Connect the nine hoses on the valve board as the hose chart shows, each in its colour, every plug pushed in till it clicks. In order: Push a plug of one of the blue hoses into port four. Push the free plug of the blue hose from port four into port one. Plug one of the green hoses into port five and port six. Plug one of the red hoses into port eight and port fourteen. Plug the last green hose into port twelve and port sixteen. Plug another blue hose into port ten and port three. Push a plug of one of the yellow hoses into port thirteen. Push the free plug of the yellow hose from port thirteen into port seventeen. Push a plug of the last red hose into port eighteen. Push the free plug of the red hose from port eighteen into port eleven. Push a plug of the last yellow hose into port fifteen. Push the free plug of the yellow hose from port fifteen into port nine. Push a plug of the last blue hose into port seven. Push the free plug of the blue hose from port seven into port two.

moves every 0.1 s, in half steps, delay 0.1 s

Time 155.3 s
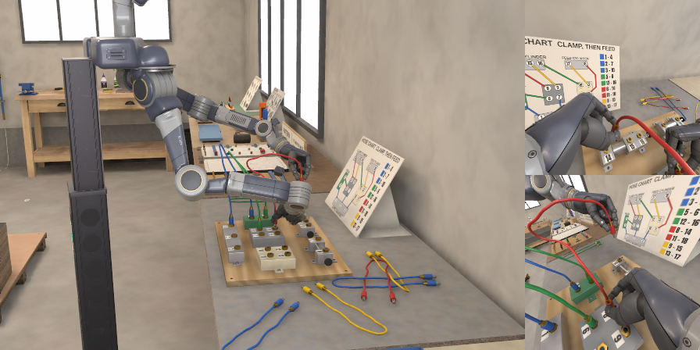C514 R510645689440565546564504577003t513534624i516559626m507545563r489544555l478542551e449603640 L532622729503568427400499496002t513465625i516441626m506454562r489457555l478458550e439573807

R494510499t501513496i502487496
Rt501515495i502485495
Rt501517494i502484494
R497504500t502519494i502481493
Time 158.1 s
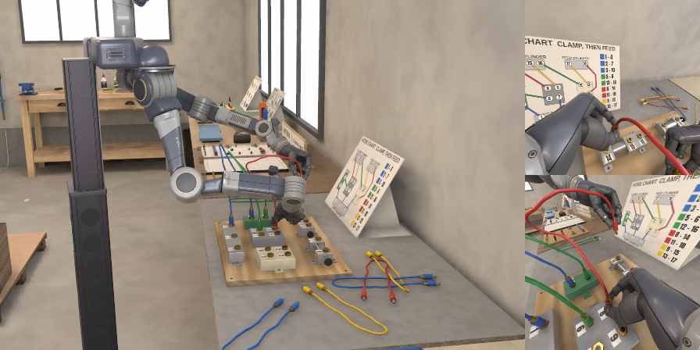C514 R510647689447574541564504577003t515534624i517559626m507545563r489543556l478542551e446605640 L532622729503568427400499496002t512465624i516442626m506454562r489457555l478458550e439573807

R489476505471500464500t501497500i500503500
R489474505470500460500i500502499
R489478508470500460500
R489488508470500460500m500500502r500499502l500499501
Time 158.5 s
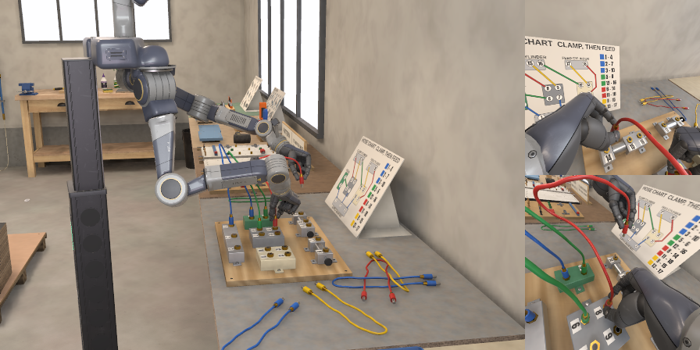C514 R509643689473594521565502576009t515531624i516563626m507545563r489543556l478542551e435609643 L532622729503568427400500496002t512465624i516442626m506454562r489457555l478458550e439573807

R492494506470500462500t500505500i500495500m500498512r501497510l501497509e449518545
R495496504481500477500i500496500
Rt500505500i500495500
Rt500505500i500495500
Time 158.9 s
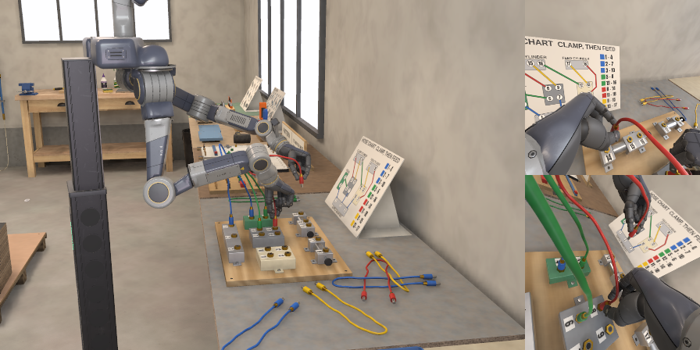C514 R509642689495600504566501575002t515534624i516560626m507543573r490540565l478539559e424613653 L532622729503568427400500496002t512465624i516442626m506454562r489457555l478458550e439573807

Rt500504500i500495500
Rt499503500i500495500
Rt500503499i501496499m500500499
Rt500508497i501492497m500500497r500501498l500500498
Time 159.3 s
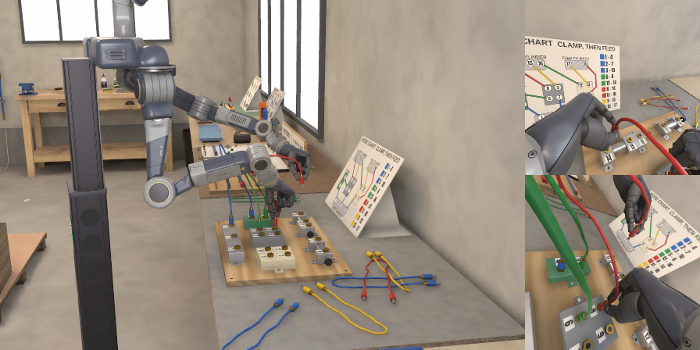C514 R509642689494600504566501576000t515537625i516557626m507543575r490540566l478539560e425613653 L532622729503568427400499496002t512465624i516442626m506454562r489457555l478458550e439573807

Rt501515495i503485494r500500497l501500497
Rm500500497
R497500500m500500497r500500497l501501497
R497506500m500500497r500500497
R496514498m500500497l500500498
